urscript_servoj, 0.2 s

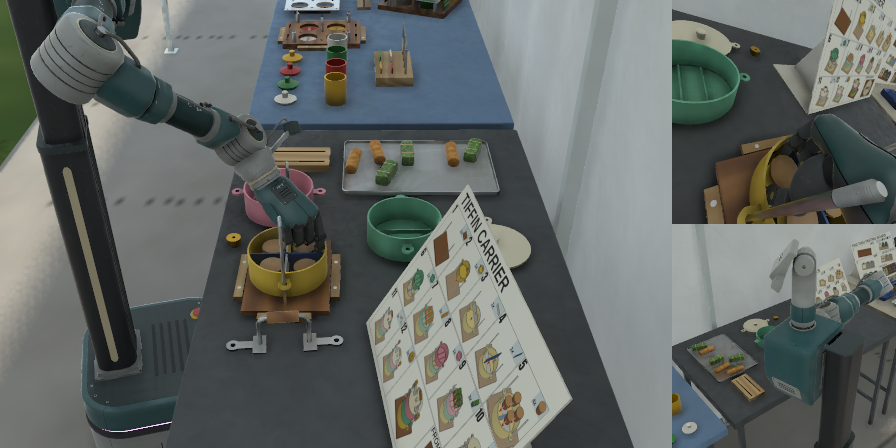R joints 72 100 -118 120 15 -52 124, 335 -482 56, 15 6 -99, 52 -85 3, 25, tips 14 19 124, 15 74 126, 7 45 62, -10 43 56, -22 41 51. Torso joints 773. Base. Camera 132 -1556 867, 19 79 -58, 97 -24 -1
servoj([1.2554, 1.7415, -2.0522, 2.0902, 0.2532, -0.9048, 2.1560])
rq_move(187)
set_thumb([0.014, 0.019, 0.124])
set_index([0.015, 0.074, 0.126])
set_middle([0.007, 0.045, 0.062])
set_ring([-0.010, 0.043, 0.056])
set_little([-0.022, 0.041, 0.051])
set_torso([0.773])
set_base([0.000, 0.000, 0.0000])

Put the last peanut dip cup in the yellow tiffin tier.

servoj([1.2565, 1.7529, -2.0415, 2.1021, 0.2639, -0.9100, 2.1409])
rq_move(185)
set_thumb([0.014, 0.018, 0.124])
set_index([0.015, 0.074, 0.125])
set_ring([-0.010, 0.044, 0.055])
set_base([0.000, 0.000, 0.0001])
